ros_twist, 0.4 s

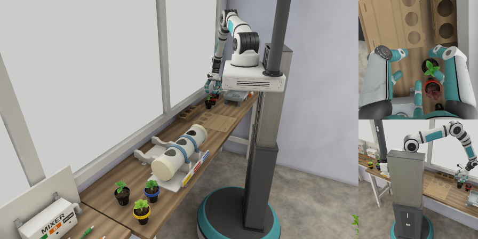R 265 -484 164, 9 33 -94, 19 -93 -31, 81, tips 0 -48 146, 45 -15 146, 28 39 146, -28 39 147, -46 -15 146. Base. Camera 126 1279 785, 21 -87 -44, -98 -22 -3

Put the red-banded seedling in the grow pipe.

twist: {linear: {x: 0.004, y: -0.234, z: -0.026}, angular: {x: -0.56, y: 0.11, z: 0.22}}
gripper: {position: 0.081}
thumb: {thumb_x: 0.000, thumb_y: 0.000, thumb_z: 0.000}
index: {index_x: 0.000, index_y: 0.000, index_z: 0.000}
middle: {middle_x: 0.000, middle_y: 0.000, middle_z: 0.000}
ring: {ring_x: 0.000, ring_y: 0.000, ring_z: 0.000}
little: {little_x: 0.000, little_y: 0.000, little_z: 0.000}
cmd_vel: {linear: {x: 0.000, y: 0.000}, angular: {z: 0.000}}
